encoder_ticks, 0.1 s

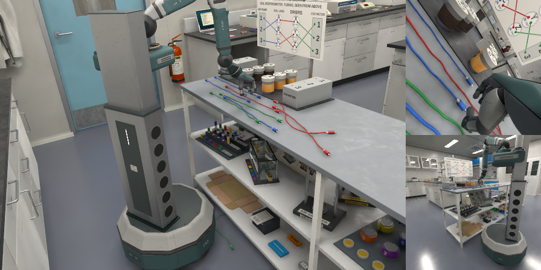R joints 45 58 119 -36 -23, 400 -343 837, -11 -21 -97, 89 -46 0, 12, tips 17 28 107, 18 66 107, 6 43 75. Torso joints 762. Base. Camera -1040 -1136 1437, 71 55 -44, 58 -81 -8
2564,2706,3401,1641,1791,12,17,28,107,18,66,107,6,43,75,762,0,0,2048

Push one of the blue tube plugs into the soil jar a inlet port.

2563,2725,3391,1631,1789,12,17,28,106,18,66,108,6,43,75,762,0,0,2048
